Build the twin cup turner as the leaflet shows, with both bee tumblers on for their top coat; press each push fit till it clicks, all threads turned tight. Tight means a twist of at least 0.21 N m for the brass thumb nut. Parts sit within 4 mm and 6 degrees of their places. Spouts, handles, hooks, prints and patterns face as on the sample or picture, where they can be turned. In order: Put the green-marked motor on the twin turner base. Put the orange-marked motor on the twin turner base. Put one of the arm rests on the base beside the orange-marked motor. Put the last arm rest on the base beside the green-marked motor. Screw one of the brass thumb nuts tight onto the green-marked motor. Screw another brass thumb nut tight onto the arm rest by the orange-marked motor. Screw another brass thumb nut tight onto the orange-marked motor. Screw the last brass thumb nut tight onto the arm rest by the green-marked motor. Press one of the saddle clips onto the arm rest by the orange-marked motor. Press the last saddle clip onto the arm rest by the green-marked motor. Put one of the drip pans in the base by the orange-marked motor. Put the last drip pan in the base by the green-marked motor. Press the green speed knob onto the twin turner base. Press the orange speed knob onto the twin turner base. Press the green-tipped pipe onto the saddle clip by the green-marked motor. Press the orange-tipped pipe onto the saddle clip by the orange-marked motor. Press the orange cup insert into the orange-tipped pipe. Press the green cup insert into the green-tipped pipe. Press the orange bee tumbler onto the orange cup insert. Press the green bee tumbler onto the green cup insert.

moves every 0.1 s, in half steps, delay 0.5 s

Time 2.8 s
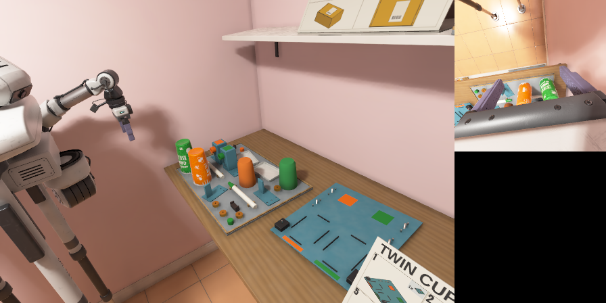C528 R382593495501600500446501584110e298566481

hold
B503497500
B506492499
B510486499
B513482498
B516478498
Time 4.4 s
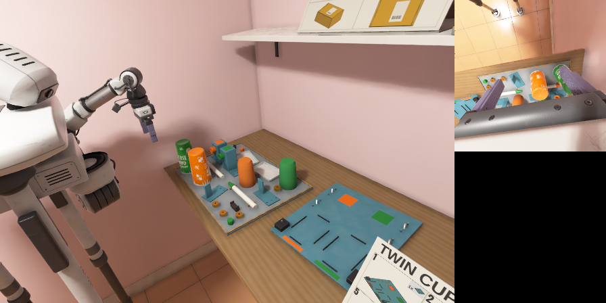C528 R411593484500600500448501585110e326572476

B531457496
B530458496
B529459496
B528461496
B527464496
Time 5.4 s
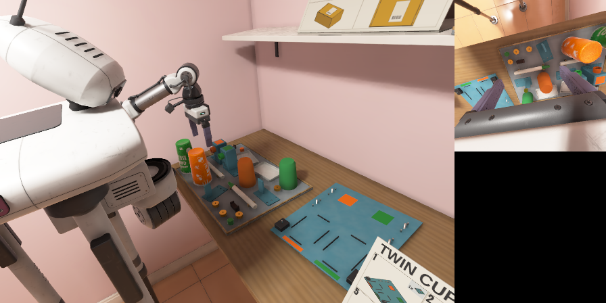C528 R466593459500600500450500587110e381572455

B509487499
B505492499
hold
hold
hold
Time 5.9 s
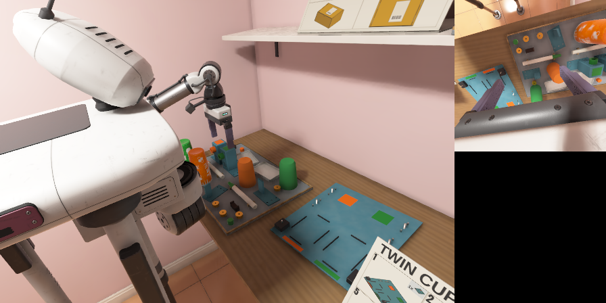C528 R483593452500600500451500587110e399572447

hold
hold
E508501
E532505
E565511
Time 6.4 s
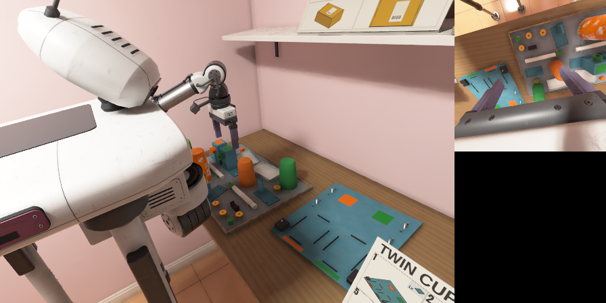C528 R486593450500600500451501587110e403572445

E596517
E614520
E614520
E595517
E562511
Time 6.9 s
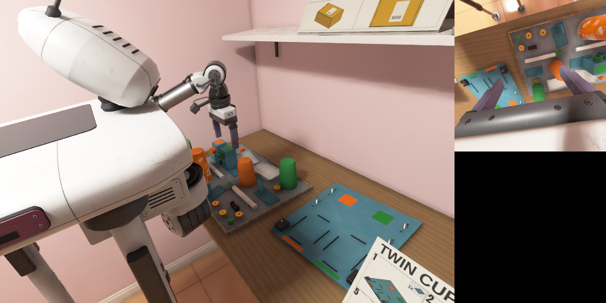C528 R486593450500600500451501587110e403572445

hold
hold
hold
hold
hold
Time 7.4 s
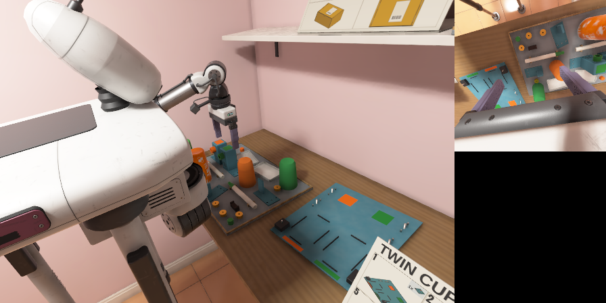C528 R486593450500600500451501587110e403572445

hold
R498510523e491486486
R497522548e484470473
R494534575e487478478
R493546593500500500490e499508501
R492554608e507532522
R492558614501500499475e512540529
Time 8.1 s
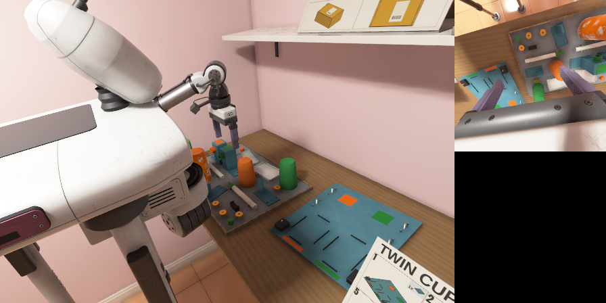C528 R486593450500600500451501587110e403572445

R492560614e515514519
R491560615501500501464e524502518
R491558618e527518527
R493558619503502500500e535532536
R491558618e539534537
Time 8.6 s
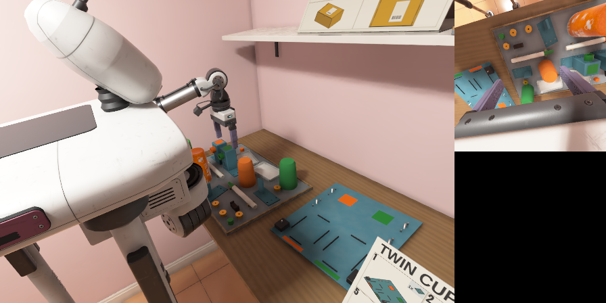C528 R484603470500600499451501587110e402572444

R492556614e545532537
R493554604
R495548590
R498540565
R500530543
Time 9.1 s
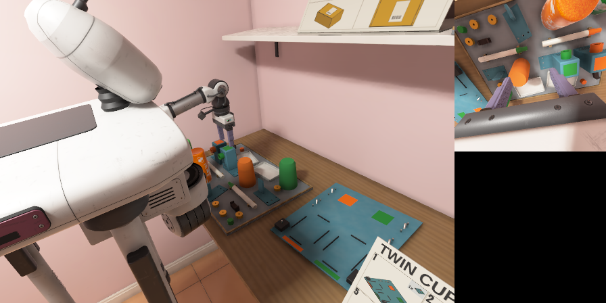C528 R482619501500600499452501587074e408577451

R500518521
hold
R501500501
hold
R500504500
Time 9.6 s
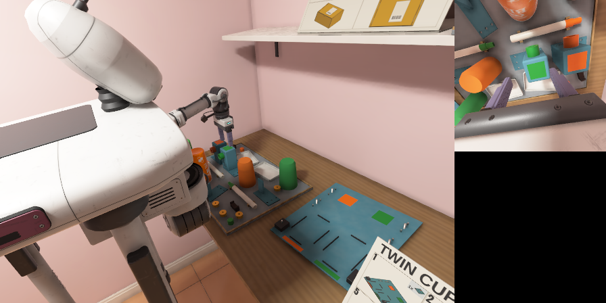C528 R480632526500600499452501588074e420586460

R500520500
R500540500500498500500e494516500
R500552500e493518499
R499552501
R500542500
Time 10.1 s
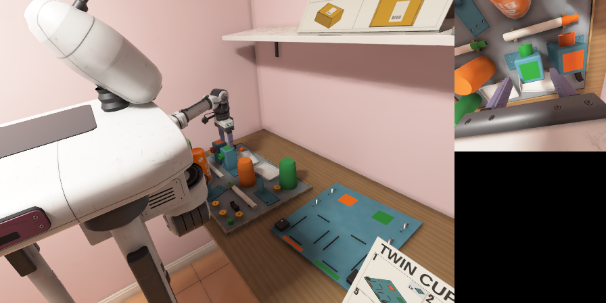C528 R480635529500600500452500588074e421587461

R501530499
R500514500
hold
hold
R500500500500500497460
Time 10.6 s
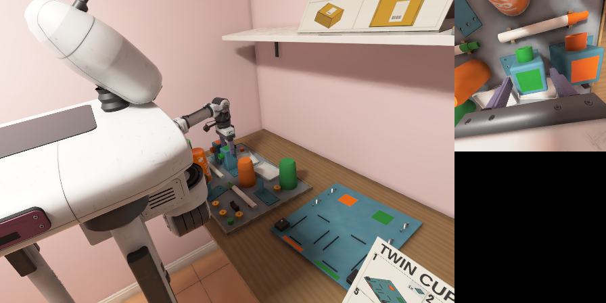C528 R480646529500600500451500587074e420591461

R500500500499500499460
R500500500500500500460
hold
R500500500500500500460
R500500500500500500460
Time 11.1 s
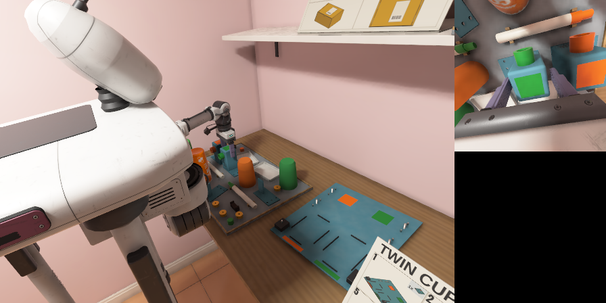C528 R480648529500600500451500587074e420594461

R500500500500500500490
R500500500500500500490
R500500500500500500490
hold
hold
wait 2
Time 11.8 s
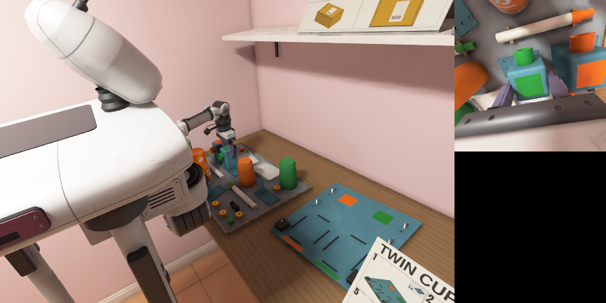C528 R480648529501600500451501587058e420594461

R500476500
R501448499
R505414497e510454498
R509392492e514442496
R520380486e521440497
R531382480e527442497
R548394468e531444495
R560408457e532452497
